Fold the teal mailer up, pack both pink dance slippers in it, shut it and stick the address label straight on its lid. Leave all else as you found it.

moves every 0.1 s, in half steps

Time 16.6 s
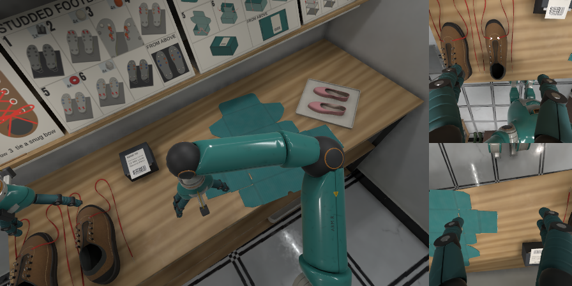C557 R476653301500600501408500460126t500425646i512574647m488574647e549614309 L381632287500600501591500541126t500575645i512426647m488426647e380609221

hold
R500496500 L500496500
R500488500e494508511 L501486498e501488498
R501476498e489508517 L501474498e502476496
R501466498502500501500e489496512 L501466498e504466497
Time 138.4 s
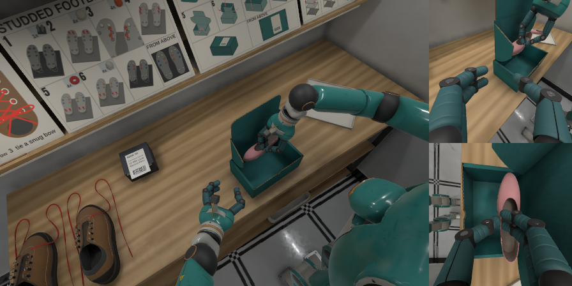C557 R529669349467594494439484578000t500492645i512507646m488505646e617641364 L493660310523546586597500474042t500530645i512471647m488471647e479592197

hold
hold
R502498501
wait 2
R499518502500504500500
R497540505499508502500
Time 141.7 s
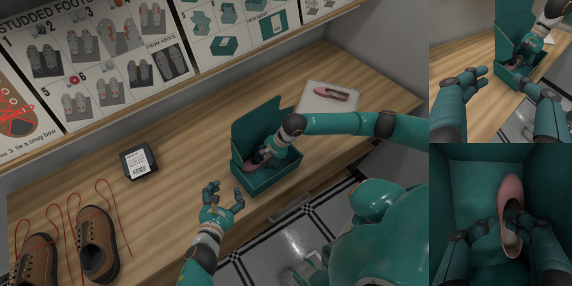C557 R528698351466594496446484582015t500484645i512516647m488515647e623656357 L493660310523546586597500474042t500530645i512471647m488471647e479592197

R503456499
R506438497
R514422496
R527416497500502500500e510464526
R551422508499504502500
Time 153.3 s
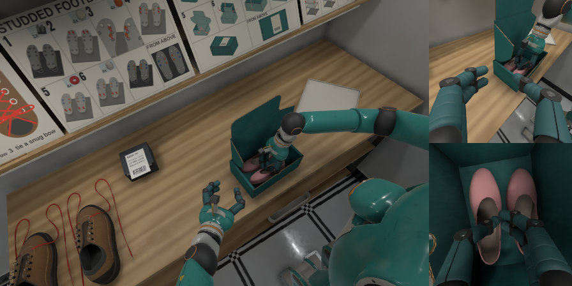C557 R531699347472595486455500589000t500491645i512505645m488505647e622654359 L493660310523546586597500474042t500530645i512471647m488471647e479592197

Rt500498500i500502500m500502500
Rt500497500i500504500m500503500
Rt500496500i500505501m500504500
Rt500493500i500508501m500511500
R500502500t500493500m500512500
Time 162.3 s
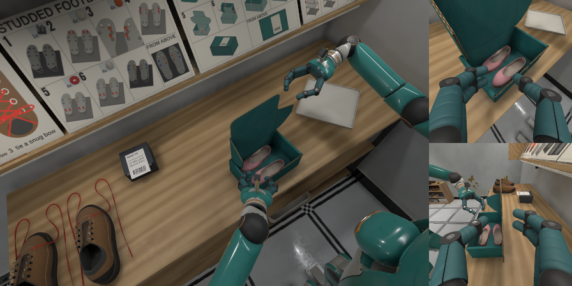C557 R552639385420525446444500583041t500470646i512529646m488529646e639641355 L519675324516559579598500481042t500530645i512471647m488471647e477652211

hold
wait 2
R501500503 L499498502
R501498503
hold
L500498500
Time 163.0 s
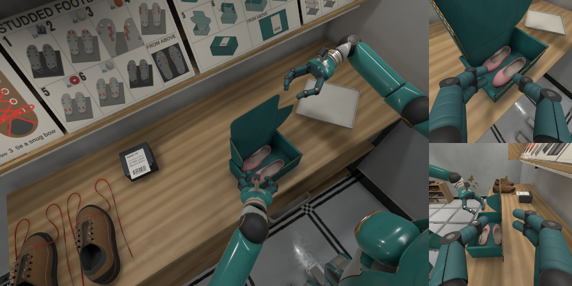C557 R552639385420525446444500583041t500470646i512529646m488529646e639640355 L519675324516559579598500481042t500530645i512471647m488471647e477652211

R500500500
Rt500501500
R487502491t500506500i500496500m500495500 L500504500
R468502476499502502500 L500510500
R454502468t500506500i500496500 L500514500
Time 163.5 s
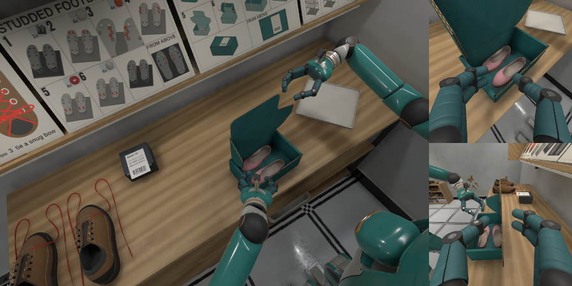C557 R549639383419524446445500583035t500474646i512527646m488526646e638642354 L519676324516559579598500481042t500530645i512471647m488471647e477652211

R451502466t500506500i500496500m500495500 L500516500
R455500471t500506500i500496500m500496500 L500516500
R463500476t500506500i500496500m500496500 L500516500
R477500485t500506500i500496500m500496500 L500516500
R488502492t500506500i500496500m500496500 L500514500
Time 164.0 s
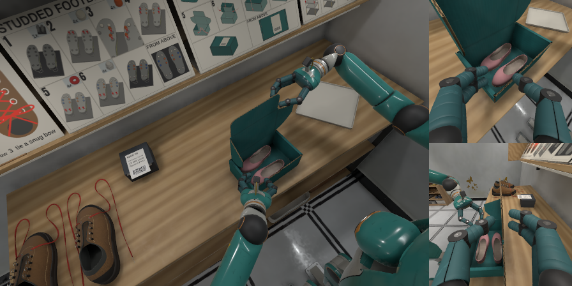C557 R539639375419524446445500583022t500482646i512522646m488521646e634645352 L519679324516559579598500480041t500530645i512471647m488471647e479654211

R494502498t500505500i500496500m500496500 L501514498
R497500501t500506500i500496500m500496500 L501514498
R500500500502498501500t500505500i500496500m500496500
R502498497507498504500t500505500i500496500m500496500 L499514497497500498500
R504498493517498511500t500506500i500496500m500495500
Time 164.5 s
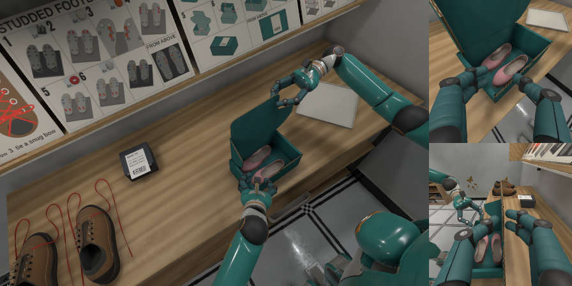C557 R538639374419524446444498583007t500491646i512516646m488515646e634646352 L519680325515558580598502480041t500530645i512471647m488471646e479655210

R508500488526498515500t500504500i500496500
R510502485535498520500i500496500m500495500
R512504482540498526500i500500501m500495500 Lm500499501
R513508480545496527500m500495500e533532486
R510510480546496528500i500500499m500495500e531532485
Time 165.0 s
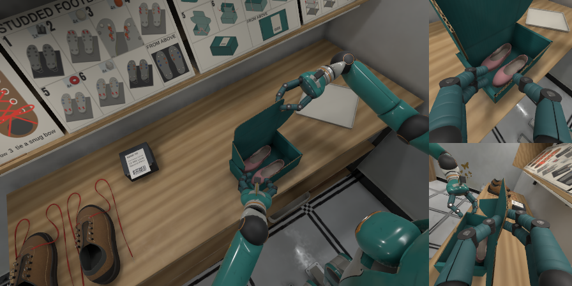C557 R541640370415523453448459575001t500494646i512515648m488509647e641653349 L519680325515558580598502480041t500530645i512471647m488471646e479655210

R510514480548496529500t500506497i500493497m500497498
R510518480551496528500t500515492i500485494m500492495 Lm500499501
R509520482552496529500t500522487i500477490m500486492
R508526484552496529500t500522487i500475490m500485493
R506530487554496528500i500474489 Lm500499501
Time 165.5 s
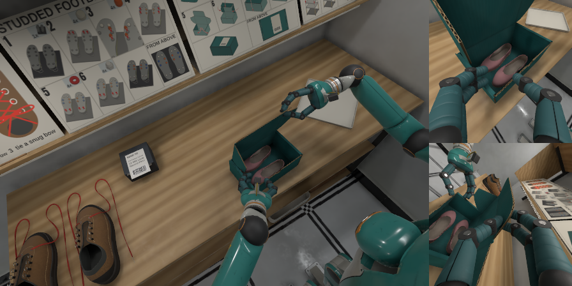C557 R544643365410517460465416543000t500496645i512518647m488507646e647664342 L519680324515558580598502480041t500530645i512471647m488471646e479655210

R504534491555498526500
R503536492554498528500
R502536494554498528500i500476490m500484492
R499534497554500528500
R497532501554500528500i500479491m500483491
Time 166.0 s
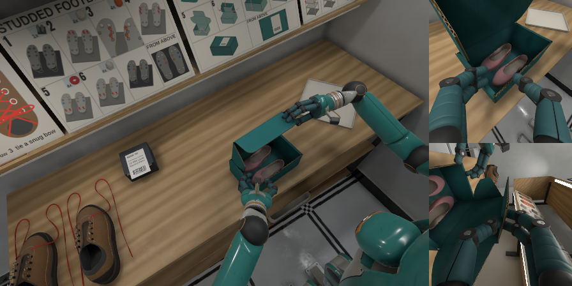C557 R546650363406509467492400494000t500497645i512514647m488508646e649674333 L519680324515558580598502480041t500530645i512471647m488471647e479655210

R496532502552500527500
R495530504550502526500
R494528506549502524500
R493526507547502523500
R495524508541502522500
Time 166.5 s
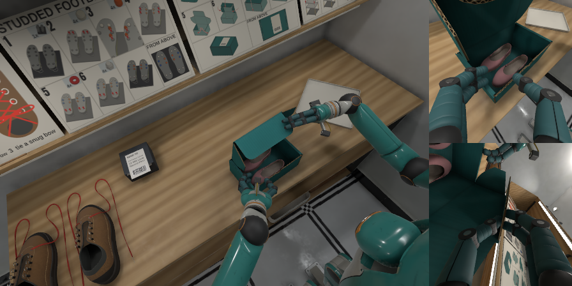C557 R545656364404499471517416449000t500497645i512514647m488509646e646679325 L519680324515558580598502480041t500530645i512471647m488471647e479655210

R493522510536502518500
R493518510531502515500
R495514508523502513500
R494512506516502508500
R497510505509502504500
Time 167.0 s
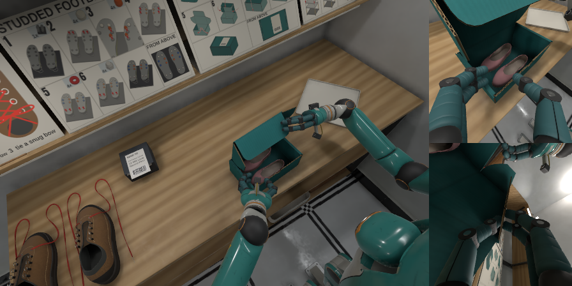C557 R544659365405492471527435429000t500496645i512514646m488508646e643681323 L519680324515558580598502480041t500530645i512471647m488471647e479655210

hold
hold
R502500501483500489500t500514492i500486494m500487495
R506494499467498481500t500504498i500496499m500496499
R507490497462498478500t500499500i500501500m500501500
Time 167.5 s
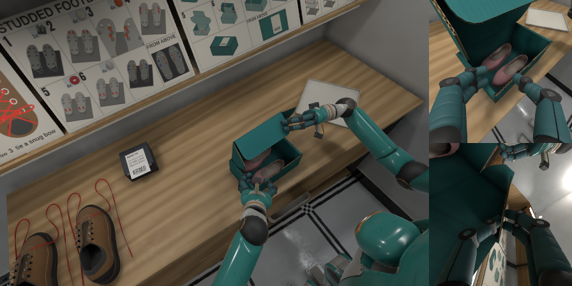C557 R544658365404494471525430433000t500496645i512513646m488509646e644680324 L519680324515558580598502480041t500530645i512471647m488471647e479655210

R505490496462498478500t500498500i500502500m500502500
R506490499463498480500t500497500i500503500m500503500
R507490500464500482500t500495499i500504499m500504499
R511488505467500481500t500483500i500512499m500513499
R521486511465498480500t500479500i500520498m500519499
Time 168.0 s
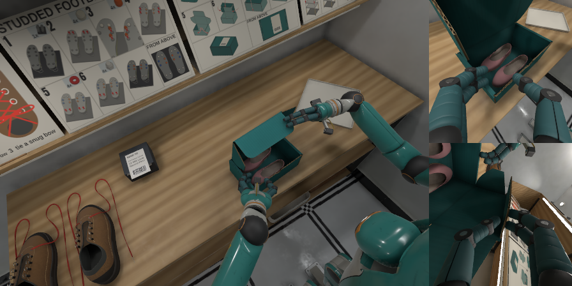C557 R547654364405504470508407464013t500489645i512522647m488516646e649678328 L519680324515558580598502480041t500530645i512471647m488471647e479655210

R533484519463498480500t500481500i500520498m500520499 L502506497
R540482526461500479500t500489500i500516498m500509500 L503494492
R537482527464500479500i500505500m500501501 L504476491
R531482525465500480500i500495501m500497501 L505460492
R539480532456500476500i500489502 L503458492498496499500m500501499
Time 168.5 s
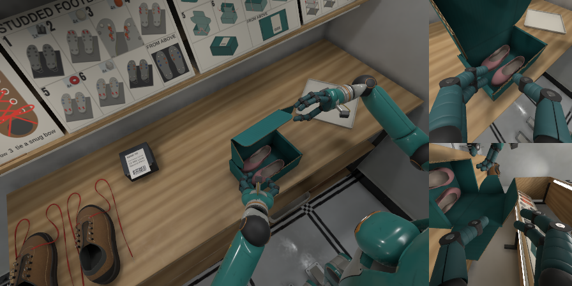C557 R556650370406511467490401495049t500470645i512541645m488531646e655671336 L520676323516559579598500480042t500530645i512471647m488470647e478653211

R545476541444502468500i500489501e528448542 L499464494494488498500
R538480544440508461500 L491468499491480499500
R528484542439512455500 L488472504491476499500
R519486541440514449500 L486474503489474498500e497490541
R511488538444516447500 L483474504488474500500
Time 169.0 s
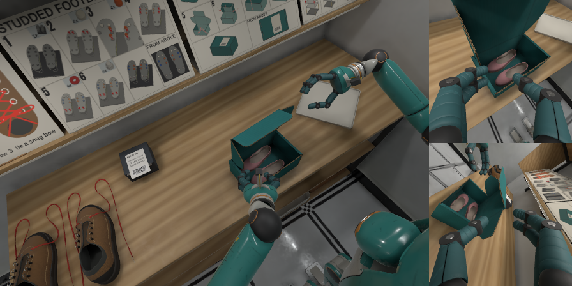C557 R566644382412529463455426551042t500470645i512530647m488529646e660654348 L517665322502564577600498499041t500530645i512471647m488471646e477650218

R507496533450518448500 L485474505488474500500
R504504531459518449500 L485474505488474500500
R498514525472518448500 L486474503488474500500
R492522519483516449500 L483474504488474500500
R488526514488516449500 L485474505489474498500
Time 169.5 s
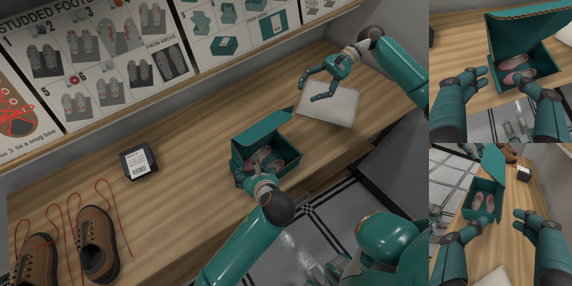C557 R566647390427557463441475577042t500470645i512529647m488529646e654638356 L513658323484572568597499524041t500530645i512471647m488471646e477646232

R488526514488516449500 L485474505489474498500
R491522513491512458500 L488480504491480499500
R493516510495508471500 L492486502493486500500
R497508505498504484500
R500502500499502494500 L500498500
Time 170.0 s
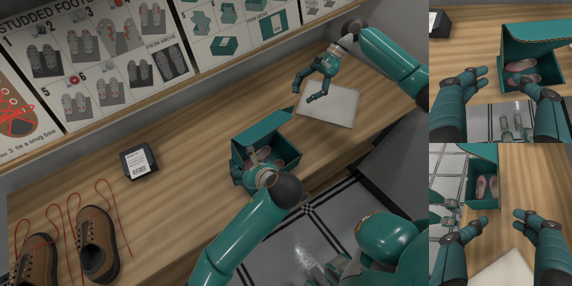C557 R564652393446576464445500583042t500470645i512529647m488529646e644628359 L510653324475576559592500539041t500530645i512471647m488471646e478642241

hold
hold
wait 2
L500502500
R498502499 L499504502500498500500
hold
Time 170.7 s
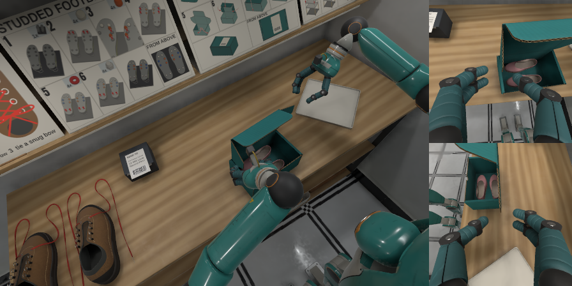C557 R564652392446577465445500584042t500470645i512529647m488529646e644628359 L510653324474576559592500540041t500530645i512471647m488471646e478643241

hold
hold
R475500486502498501500t500504500i500495500m500495500 L495498526500492500500t500495500i500505500m500505500
R453502474 L490500548500486500500e514490540
R453518474t500504500i500495500m500495500 L486518548500490500500i500505500e512496525
R465532480t500504500i500495500m500495500 L484532535t500495500i500505500m500504500e507510504
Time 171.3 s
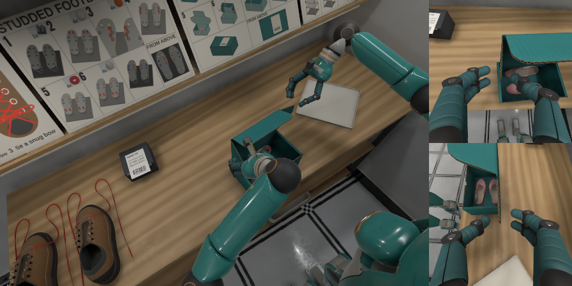C557 R557654388446577465444499583034t500474645i512525647m488525646e640630358 L507654332470576557589500546033t500525645i512475647m488475646e481642247

R477532485t500504500i500495500m500495500 L487532523t500495500i500505500m500504500
R485524490t500504500i500495500m500495500 L493522514i500505500m500504500
R492512495t500504500i500495500m500495500 L496512509t500495500i500505500m500504500
R497508498t500504500i500495500m500495500 L498508506t500496500i500505500m500504500
R498504499t500504500i500495500m500495500 Lt500496500i500505500m500504500
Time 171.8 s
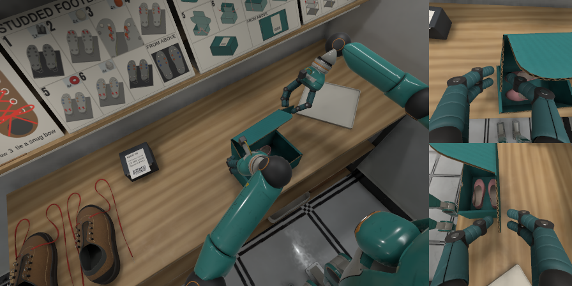C557 R553659385446577465444499583022t500479645i512518647m488518646e639634357 L505660336470576557589500546020t500519645i512482647m488480646e482644247

Rt500504500i500495500m500495500 Lt500496500i500505500m500504500
R503500495500508500500t500504500i500495500m500495500 Lt500496500i500505500m500504500
R505500492500518500500t500504500i500495500m500495500 L502500501500496500500t500496500i500505500m500504500
R510502485500534500500t500504500i500495500m500495500 L503500502500494500500t500496500i500505500m500504500
R511502476500546500500t500504500i500495500m500495500 L506500502502492501500t500496500i500505500m500504500
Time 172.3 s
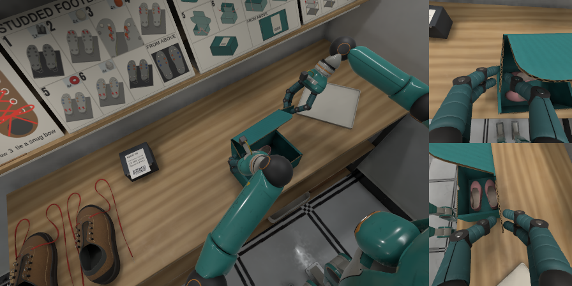C557 R554660384442577473457499590009t500485645i512511647m488512647e646638356 L505660336469576556588500548008t500513645i512489647m488486646e482644248

R510502470502552501500t500504501i500495500m500499500e574526486 L506502502502490501500t500496500i500505500m500504500
R504500469502554504500t500504501i500494500m500501500 L506502502502490501500t500496500i500506500m500504500
R502502468502554504500t500504500 L506502502503490502500t500496500m500505500
R500504467501552503500t500506500 L506504499503490502500t500498500i500501499
R497504465501552506500t500505498i500496498m500494498 L506504499505492503500t500501500m500502500
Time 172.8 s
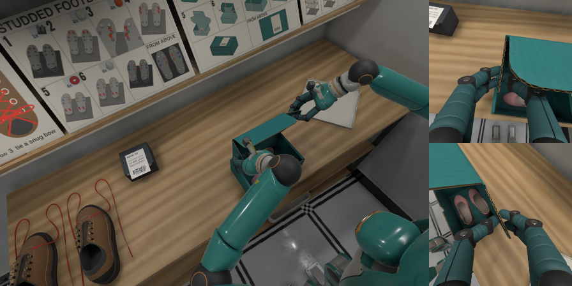C557 R555660377435575507507496600002t500490646i512505647m488513647e661643353 L507660336462574555582500557000t500509646i512493648m488491647e485645251

R493506467503552507500t500512494i500490495m500485494 L507504500505492503500t500491496i500509496m500505497
R490508467503552507500t500519488i500484491m500477490 L507506500505492503500t500483491i500517493m500511495
R486508470503552507500t500521488i500484491m500476489 L507506500508494503500t500477487i500522490m500515492
R484510470502552508500i500484491 L508506498508494503500i500522489m500514493
R481510471503552509500t500519489 L511508498507496504500
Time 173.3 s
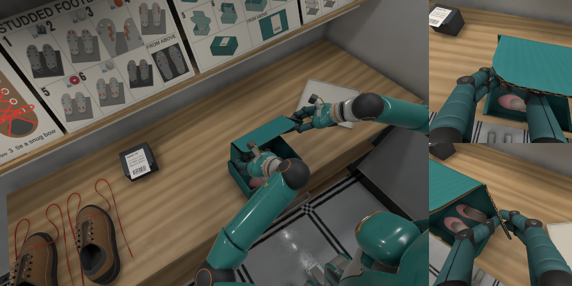C557 R553661369441570541554496584000t500493644i512504646m488511647e656651350 L508661336456569557578499562000t500507645i512492647m488494645e487648252

R479510474505550510500i500483491 L511508498507498504500i500523489
R476512478504548512500m500481491 L511510498508498505500m500512494e509520497
R475510479504542512500 L511510498508500505500e512526493
R478510483503536509500 L511510498507502504500e513528492
R482508488503528507500i500481490m500484493 L508508498505502503500e510524492
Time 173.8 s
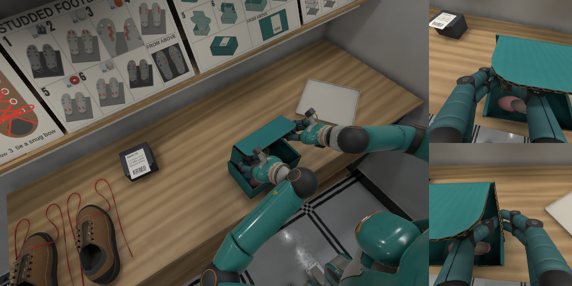C557 R549662363457562565584501555000t500493644i512506646m488508645e639660344 L510663335451562561576498564000t500507645i512492648m488494645e489653251

R486508493504520505500e463518480 L507508500505502503500e510520492
R491506496 Le506514494
hold
R497504501498500499500
Rt500520489i500480489m500486494
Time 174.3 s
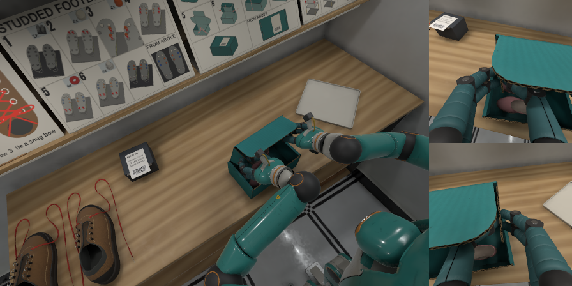C557 R547663362461560570589503546000t500492645i512506646m488507645e634663341 L511663334449560562576497565000t500507645i512492648m488494645e491656250

R497504501499496497500 L503504502498502499500
R499504502502480494500 L505504503499490497500i500524488m500511495e522516514
R499504502503466492500 L506502506501480496500e543530526
R497504501502474494500 L507502507501484496500e538526518
R494504498501492498500i500478489m500488495 L504504505500496500500e521518504
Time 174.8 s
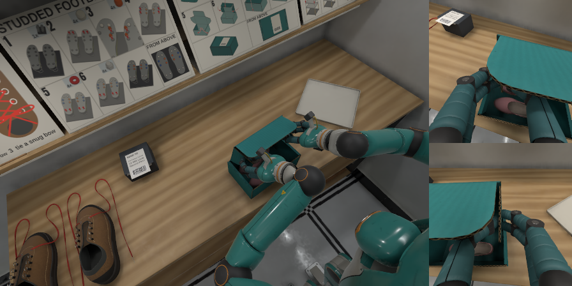C557 R548663362452559565581500559000t500492645i512507646m488506645e641662343 L512663335444560557569495573000t500507645i512492647m488494645e497660253

R493508493502514504500 L503508499501514506500e506522480
R496514488503528509500e467534469 L504514493505524510500e498534456
R503522485513520513500e492552454 L506520487515518514500e504544443
R510532480523506515500e528558449 L511528483524508518500e515554436
R513538480528498516500e549558446 L514532483527506520500e523556432
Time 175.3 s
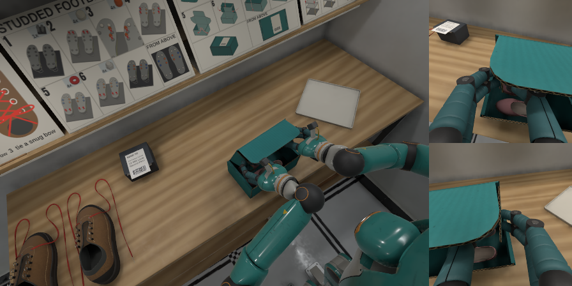C557 R549666359456547577588505547000t500492645i512506646m488507645e640671335 L513667332445547568576496565000t500507645i512492647m488494645e499670242

R513538480528496516500e554554442 L512534482527506520500e524552427
R512540482529494514500e557546442 L508534481526506522500e522544422
R509540482530494512500e557538442 L504534479525506524500e522536419
R509540487530492510500e553532444 L499532480524508522500e521530420
R508538488526490507500e548526448 L496530481520510520500e518522425
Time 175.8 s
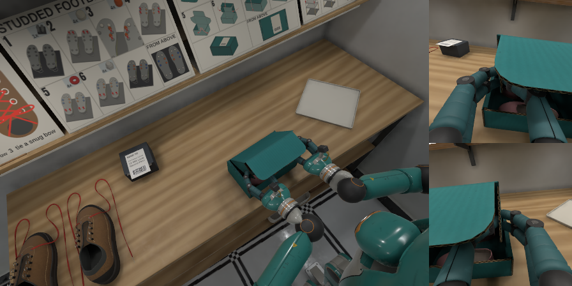C557 R552673355448516584585504552000t500492645i512506646m488507646e655683319 L514675327441518579580496560000t500507645i512492647m488494645e506682221

R505534492521492504500e538518460 L495524485515508517500e513514444
R503528495515494503500e525510473 L495516490510506514500e508506462
R502522497e514506485 L496510495505504508500e504504479
R501514498502498497500
hold
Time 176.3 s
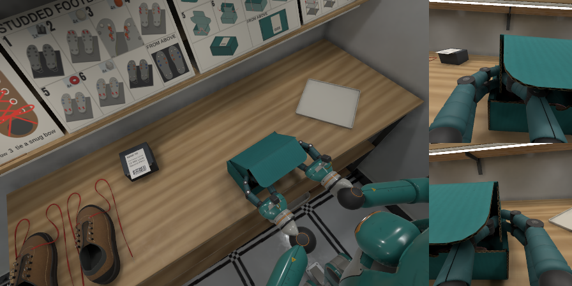C557 R553677354444504583583501556000t500492645i512506646m488507646e661686313 L513679325444505583583500556000t500507645i512493647m488494646e509684212

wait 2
Rt500516492i500483492m500491496
Rt500506498i500494498m500497499
Rt500499500i500501500m500501500
Rt500498500i500502500m500502500
Rt500497500i500503500m500503500
Rt500496499i500504499m500504499
Rt500488500i500514499m500513500
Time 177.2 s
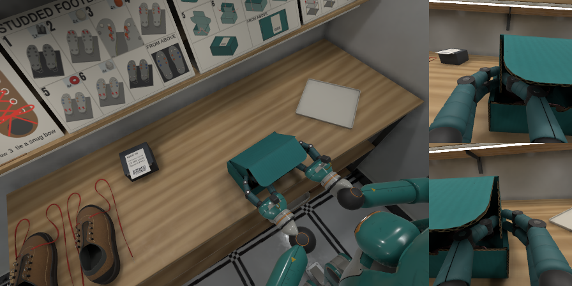C557 R553678353443504582582500557003t500489645i512509647m488510646e661686313 L513679325444505583583500556000t500507645i512493647m488494646e508684212

Rt500481500i500520500m500520501
Rt500476500i500522500m500523501
Rt500482500i500518500m500518500
Ri500511500m500511500
hold
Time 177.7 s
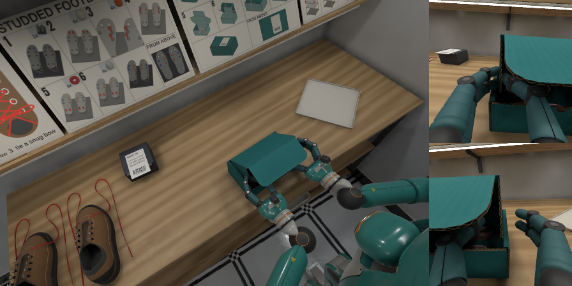C557 R553678354444505582583500556055t500463645i512535646m488535646e661686313 L513678325444505583583500556000t500507645i512493647m488493646e508684212

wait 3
L500502500
hold
R504500493e503506488
R512498482e510512470
R525496461e522520440 Li500523487m500511495
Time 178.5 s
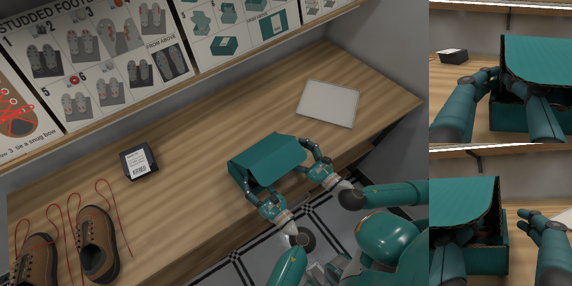C557 R555678352444505582583500556058t500462645i512537647m488537647e662687310 L513679325444505583583500556000t500507645i512493647m488493646e508684212

R537492443498500499500e534522419
R548490441495498497500e545512434
R552490457490496493500e548498470
R534490503479490484500e532484528
R512486548470484476500e509468582
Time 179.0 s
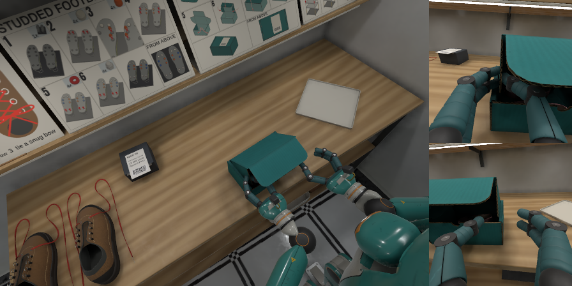C557 R566676342441517579580500560058t500462645i512537647m488537647e673688301 L513679325444505583583500556000t500507645i512493647m488493646e508684212

R506486568468480472500e509450611
R513490568468476472500e524428616
R519492562471472471500e537412612
R521494545471466471500e542400601
R519496529469462470500e541392587
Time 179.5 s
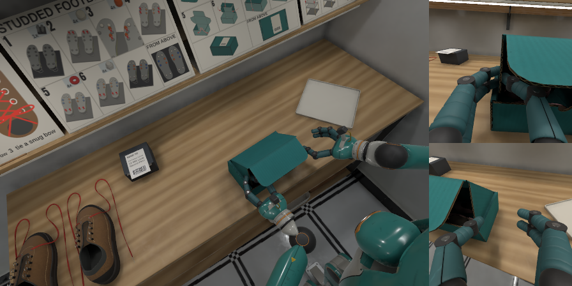C557 R569674358434553554563499578058t500462645i512537647m488537647e680668330 L513679325444505583583500556000t500507645i512493647m488493646e508684212

R502496537469460475500
R483496556468460479500
R469498559466460494500
R459496552460462514500
R454496549456466527500
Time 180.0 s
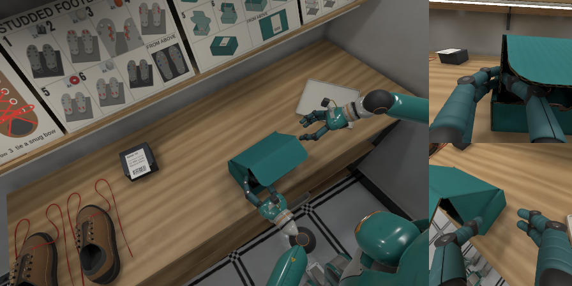C557 R564673370428569507529521593058t500462645i512537647m488537647e678648346 L513679325444505583583500556000t500507645i512494647m488493646e508684212

R451496547457470534500e434538507
R452496540459472538500
R455500535461474534500
R454500530466478530500
R446508513472482525500
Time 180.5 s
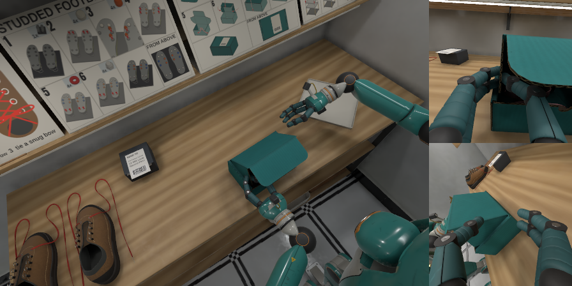C557 R550672380415538464493559581058t500462645i512537647m488537647e654656348 L513679325444505583583500556000t500507645i512494647m488493646e508684212

R439512494482488517500
R435516475492494509500
R436522463
R449522462
R464520467
